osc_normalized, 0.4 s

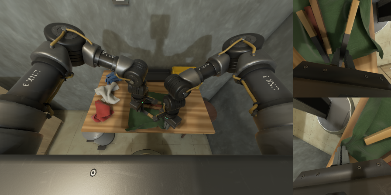R 314 -116 32, -20 1 -98, 76 63 -15, 2. L 416 37 56, 0 -1 -100, -83 56 0, 15. Base. Head 0 55. Camera 122 0 602, 57 0 -82, 0 -100 0

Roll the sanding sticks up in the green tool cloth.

[0.000, 0.000, 0.000, 0.000, 0.000, 0.000, 1.00, -0.002, 0.000, 0.000, 0.000, 0.000, 0.000, 0.87, 0.000, 0.000, 0.000, 0.000, 0.000]
